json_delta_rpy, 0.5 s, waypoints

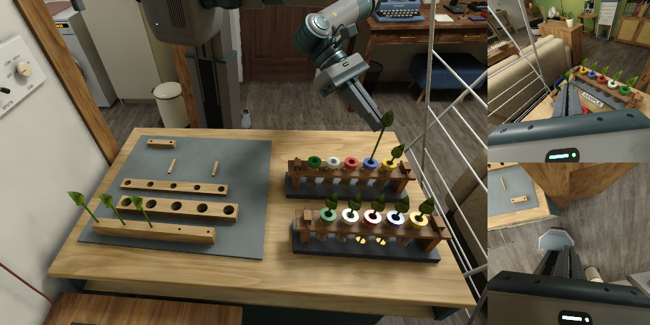R 373 -141 1260, 0 0 -100, 0 -100 0, 4. L 432 792 1100, 35 76 -55, 91 -42 1, 4. Base. Camera 998 744 1485, -62 -33 -71, -43 90 -5

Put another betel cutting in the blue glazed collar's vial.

{"right": {"position": {"x": -0.3, "y": 0.1, "z": 0.1}, "grip": 0.05}, "left": {"position": {"x": -0.2, "y": 0.2, "z": -69.5}, "grip": 0.05}, "base": {"forward": 0.0, "left": -0.1, "turn_left": 0.0}}
